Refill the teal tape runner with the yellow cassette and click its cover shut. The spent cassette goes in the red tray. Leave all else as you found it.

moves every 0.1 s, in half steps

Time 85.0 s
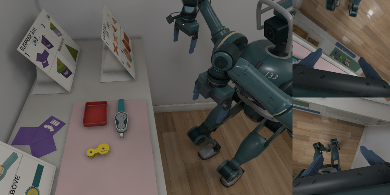C545 R544629465500600500450500586110e568593533 L551633369500600500550500413110e610611334

R500500500500500500460 L500500500500500500470
R498496504502506501460 L499500502500498500500
R494492508506514505460 L498502504500496500500e504492502
R485486517512528512460 L497502507500492500500e505486504
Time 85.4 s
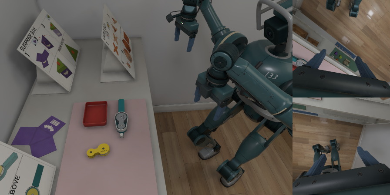C545 R543628466498600504457496590088e569592532 L551633370500600500552500414083e610610334

R478480527517544519466 L495502511500486500500e501486507
R474482541517556526500 L492504516500482500500e499484511
R473486552516566532500 L491506518500478500500e500478513
R476496560511572536500 L490506522500476500500e501476516
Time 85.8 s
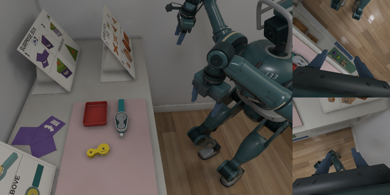C545 R537625476482596520503480598058e575587531 L549634373500600500564500423080e610606336

R481508564505572540500e548496521 L490506522500476500500e500474518
R483520569499570539500e556500527 L489506519500476500500e502474519
R486530571495572539500e552512531 L491506520500476500500e502474519
R491540571489572537500 L490506522500476500500e500482520
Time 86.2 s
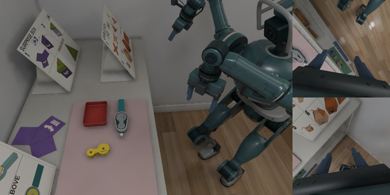C545 R534630490469589532558491581058e585588537 L547636378500600499577499436080e610601340

R495550571485572537500 L488506521500476500500
R499556568480574533500 L488506521500476500500
R500562564477574529500 L491506520500476500500
R503566559475574526500e536530526 L491506520502476501500
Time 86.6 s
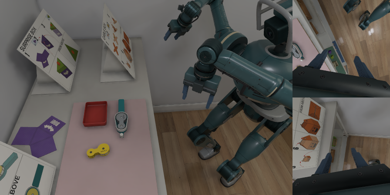C545 R533643505467587536591519538058e592598546 L545637382500600500587499451080e608600344

R504570553471574519500e540522519 L491506520502476501500
R507572545469576514500e531520515 L491506520500474500500
R509572537467576509500e517526515 L488506521500476500500
R508572526467576504500e507520512 L488506521499476502500
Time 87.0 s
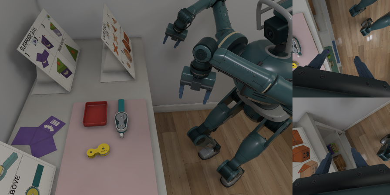C545 R534659513479593530593529478058e599603550 L543638387500600500595500468080e606599348

R507568514466574497500e498514508 L491508520500476500500
R507564503467574491500 L491508520500476500500
R505558489467574486500 L490508522500476500500
R502550472467572480500 L491508520500476500500
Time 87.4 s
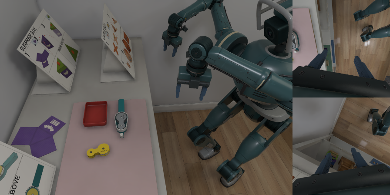C545 R536672512500599512567509426058e596606552 L540640391500600500599500486080e604599352

R500542458469572476500 L489508519500476500500
R497534441471572473500 L489510519500476500500
R494522424473572469500 L491510520500476500500
R490508409478568467500 L491510518500476500500
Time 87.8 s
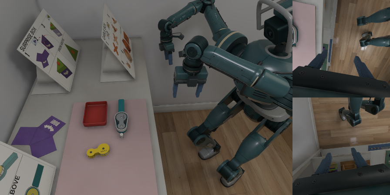C545 R535678498522597486517482403058e585611551 L538642396500600500600500505080e602599355

R486496394482564467500 L490512517500474500500
R483486390487558467500e426572493 L490514517500476500500
R483480388490554469500e418600486 L491514518500476500500
R483476392493550472500e415634473 L491514518500476500500
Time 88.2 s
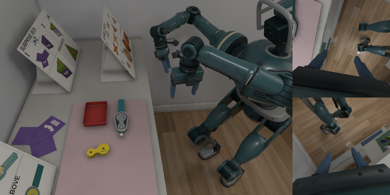C545 R532675475534588466471476407058e567627549 L536645399500600500597500524080e600600359

R484474399496544476500e420646458 L492514516500478500500
R481470400500540478500e419628433 L493514514500478500500
R479464395503538479500e416588411 L494516513500476500500
R480464393505536480500 L493520510500476500500
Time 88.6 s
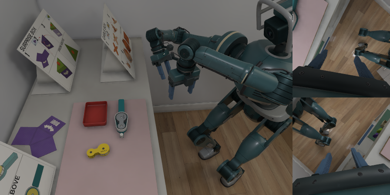C545 R528667453536583457442484420058e549653535 L535649402500600500591500541080e598601362

R480460393506536483500 L495520511500476500500
R478460397505534485500 L496520509500478500500
R479460399507532486500e448488413 L497522507500482500500
R480462411508528488500e458476425 L497520505500488500500
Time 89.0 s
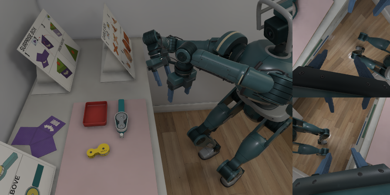C545 R524658430534582453423495436058e536656514 L534653404501600500584500554080e597602363

R485470433506520492500e471474444 L499514502499492502500
R489480457503514495500e483486461 L500508500
R493490477501508498500e492496479 L500504500
R496496489500504500500e497498492 L500504500
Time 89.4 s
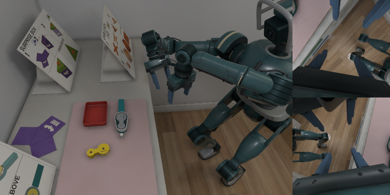C545 R522654422532582453418500443058e531653504 L534655405500600499583500556080e597603363

hold
hold
hold
B501501499
B506504494
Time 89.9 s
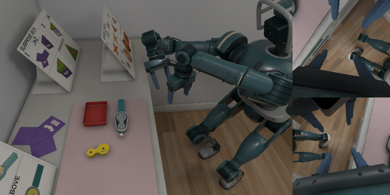C545 R522654422532582452417499444058e531653504 L534655404500600499583501556080e597603363

B513509487
B521515479
B528519472
B534523466
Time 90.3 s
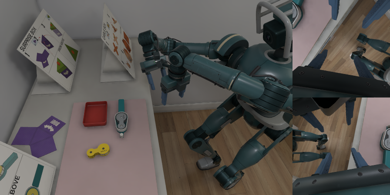C545 R516654419528582450414499450058e531653502 L526655401500600499587501550080e588603357

B539527462
B543530457
B547531453
B550533450
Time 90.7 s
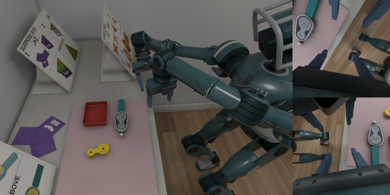C545 R503654416521582447408499462058e530653496 L511655397500600499593501538080e568603344

B551534449
B552534449
B551533450
B549532452
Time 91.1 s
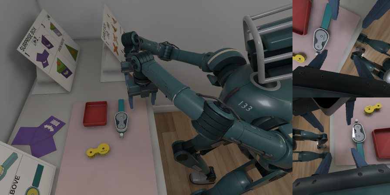C545 R489654414513582444403500477058e527653489 L494655394500600500597500523080e541603334

B546530454
B541528459
R500500500 B535524464
B530521470
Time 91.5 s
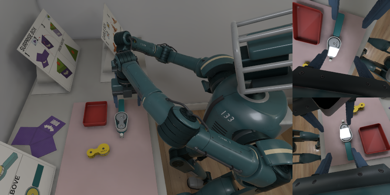C545 R477654414506582443401499488058e524653484 L480655394500600500599500511080e519603328

B524516476
B517512483
B509507490
hold
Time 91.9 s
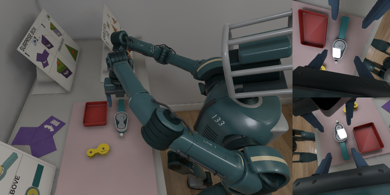C545 R473654415504582443400500493058e523653481 L475655394500600500600500506080e508603326

hold
hold
hold
hold
R499510497500500500492 L498510499
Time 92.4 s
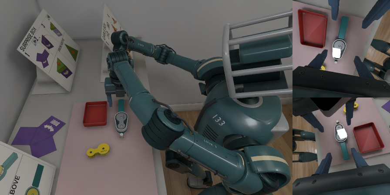C545 R473654415504582443400499493058e523653482 L475655394500600500600500507080e509603326

R496522494 L497522501
R495542487500498500500 L494542499
R493560481500496500500 L492558498500498500500
R493572477501496498500 L492568498
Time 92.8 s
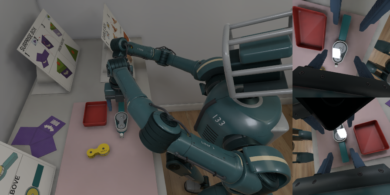C545 R473661413504582443400500492050e524656481 L474662394500600500600500507080e506606326

R495574478501496498500 L491570500
R498560481 L496558500
R500540487 L500540500
R502524492 L500522500500498500500
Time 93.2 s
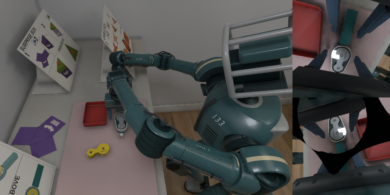C545 R472675408506582443401500490050e524662480 L473676394500600500600500507080e504612326

R502514496 L500512500
R500506500 L500506500
R500502500 L500502500
hold
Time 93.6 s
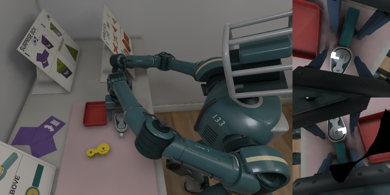C545 R472677407506582443401500490050e525662480 L473678394500600500600500508080e504613326

R500500500500500500460 L500500500500500500460
R500500500500500500460 L500500500500500500460
R500500500500500500460 L500500500500500500460
R500500500500500500462 L500500500500500500460
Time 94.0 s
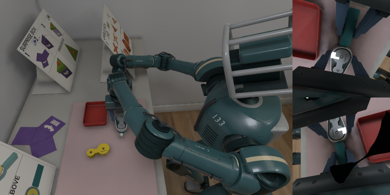C545 R472677407506582443401500490028e525662480 L473678394500600500600500508059e504613326

L500500500500500500460
L500500500500500500490
L500500500500500500490
L500500500500500500490
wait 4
R500510500 L500498500
R500518500
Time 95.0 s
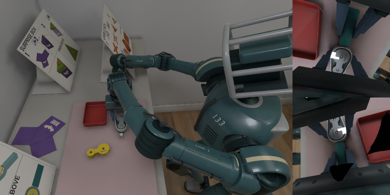C545 R472677407506582443401500490027e525662480 L473677394500600500600500508058e504613326

R500528500 L500494500
R500534500 L497492501
R500536500503500499500 L497486501
L497486501
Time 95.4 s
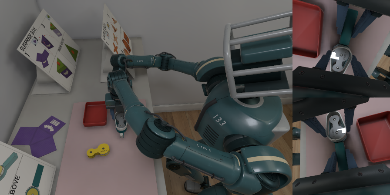C545 R472678407505581441401499490027e526663480 L473675394500600500600501508058e504612326

L497486501
R500532500 L497484501
R500524500 L497482501
R500514500 L497482501
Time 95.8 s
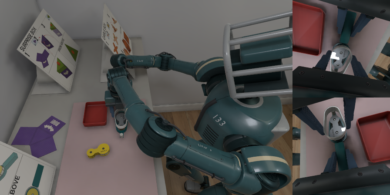C545 R472678407505581441401499490027e526663480 L473671394500600500600500508058e505611326

R500506500 L497486501
R500502500 L499492502
R500500500 L500496500
hold
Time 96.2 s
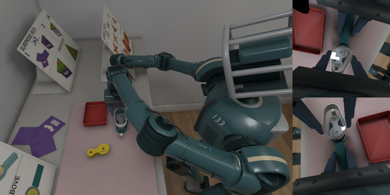C545 R472677407506581442401500490027e525663480 L473670394500600500600500508058e505610326

hold
hold
R500502500502500501515 L502494490
L508488475
L515478450
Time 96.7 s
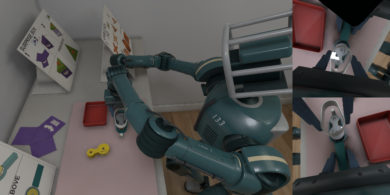C545 R472678407506581442401500490037e525663480 L474668391500600500600500508058e505608323

R500498500 L521474428e508466422
R500488500 L526476413e512466408
R500474500503500499500 L530482404e517474399
R500458496511500501500 L532490400501500498500e522484398
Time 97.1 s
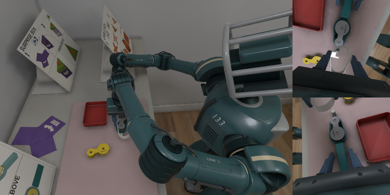C545 R472675407506582443401500490042e524661480 L479663374499600500600501508058e508602304

R502450487521500501500 L531496397
R502458472530500503500 L532500396
R504470460534498503500e452440462 L531502397
R503484451534498503500e454430458 L531502397
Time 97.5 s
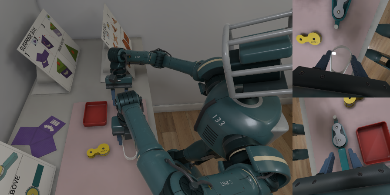C545 R473666402504592461401500489042e515651473 L486663351499600501600501508058e515601281

R503494448534500503500e458432453 L530500399499502497500
R505500447534500503500e460432448 L527500411
R505502447532500502500e466426442 L523502424
R503508451530500503500e471438440 L516502448
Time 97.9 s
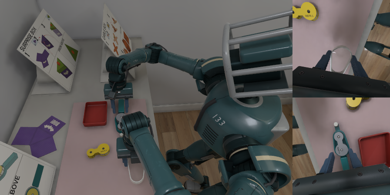C545 R474666391502599487401500489042e507636462 L491663332500600501600500507058e525604264

R504512455527500504500e475452437 L509500471
R502514472517500501500e486468460
R500514491e497486488 L501500498
R500510500e500498500
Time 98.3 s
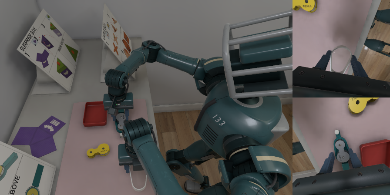C545 R474669384500600500401500489042e503629453 L493663328500600500600500507058e527605261

R500504500500500500500e501500503
hold
hold
R501510503
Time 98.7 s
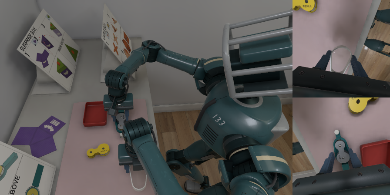C545 R474669384500600500401500489042e503629453 L493663328500600500600500507058e527605261

R501520503
R501530503
R499532502
R500526500
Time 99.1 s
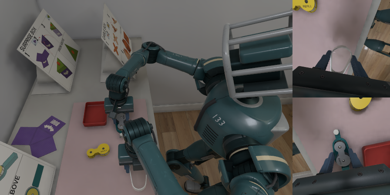C545 R474675385500600500401500489042e503631454 L493663328500600500600500507058e527605261

R500514500
R500506500
hold
hold
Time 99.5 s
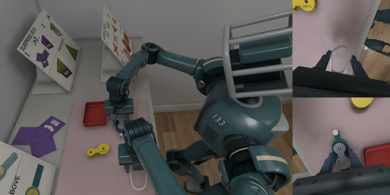C545 R474677385500600500401500489042e503632454 L493663328500600500600500507058e527605261

R500500500500500500460
R500500500500500500460
R500500500500500500460
R500500500500500500467
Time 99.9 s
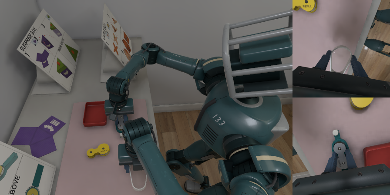C545 R474677385500600500401500489025e503632454 L493663328500600500600500507058e527605261

hold
hold
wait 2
R500488500
R500476500
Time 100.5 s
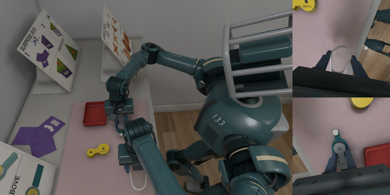C545 R474676385500600500401500489024e503632454 L493663328500600500600500507058e527605261

R500462500
R497454501
R480458510500494500500
R457470521500490500500
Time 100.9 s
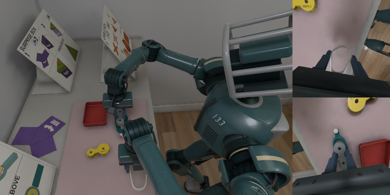C545 R472667386500600500401500488024e504628453 L493663328500600500600500507058e527605261

R435482534500486500500
R420490542499484502500
R413498547499484502500
R416504546501484503500
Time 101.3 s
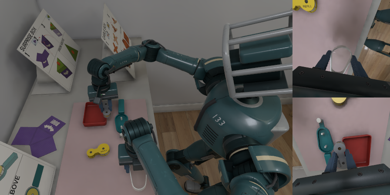C545 R456664394501600499403501477024e503627451 L493663328500600500600500507058e527605261

R428510539501486503500
R444514529501490503500
R467518518501494503500
R488516507
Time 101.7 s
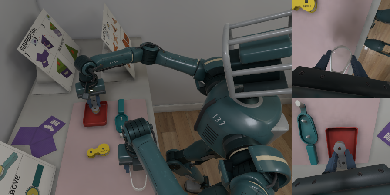C545 R444667400500600500405500469024e501628447 L493663328500600500600500507058e527605261

R497508501
hold
hold
R502510490
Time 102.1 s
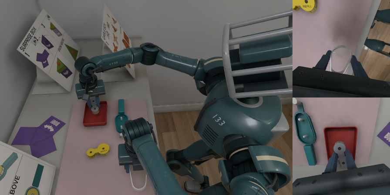C545 R444668400499600500405499469024e501628447 L493663328500600500600500507058e527605261

R504522482
R502534486
R501542494500498500500
R500534500
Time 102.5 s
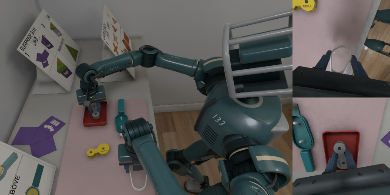C545 R444675397500600500405499468024e501632447 L493663328500600500600500507058e527605261

R502520501500500500518
R500506500
hold
hold
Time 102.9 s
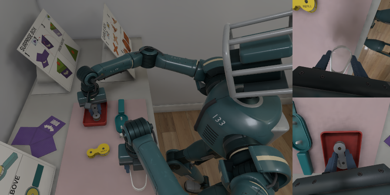C545 R444677397499600500405499468023e501633447 L493663328500600500600500507058e527605261

hold
hold
hold
hold
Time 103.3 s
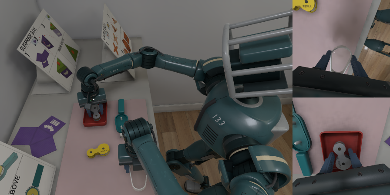C545 R444677397500600500405500468042e501633447 L493663328500600500600500507058e527605261

hold
hold
R500486500500498500500
R501472498500492500500
R502462481500474500500
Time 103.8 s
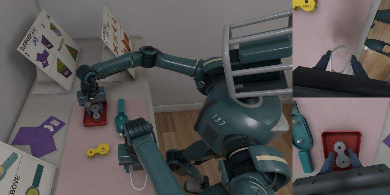C545 R444675397500600500406500467042e501631447 L493663328500600500600500507058e527605261

R506462465500454500500
R507472452500444500500
R506482445500442500500
R506490441500442500500
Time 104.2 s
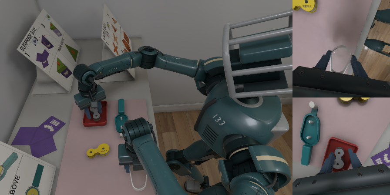C545 R446668388500600500426500433042e499628439 L493663328500600500600500507058e527605261

R509494440500442500500
R509496438500442500500
R508498437499440502500
R507500439499440502500
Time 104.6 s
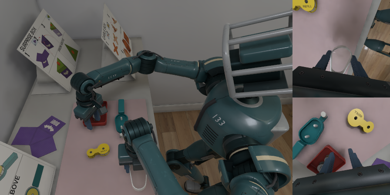C545 R448667374500600500463500407042e498627429 L493663328500600500600500507058e527605261

R508500442499442502500
R509502440500442500500
R509502440500442500500
R508506442499444502500
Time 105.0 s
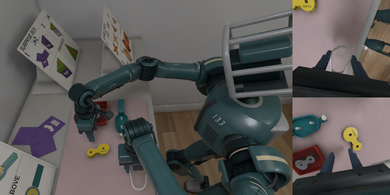C545 R450668361501600500506500400042e499627417 L493663328500600500600500507058e527605261

R508508446499450502500
R504512464500468500500
R501514483500486500500
hold
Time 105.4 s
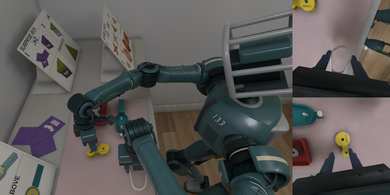C545 R451670353501600500531500405042e500628409 L493663328500600500600500507058e527605261

R500502500499498502500
R500500500
hold
R501502498
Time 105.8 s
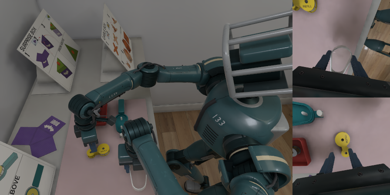C545 R451670353500600500532500405042e500628410 L493663328500600500600500507058e527605261

R506506492
R511514485501496498500
R509526486
R506534492500496500500
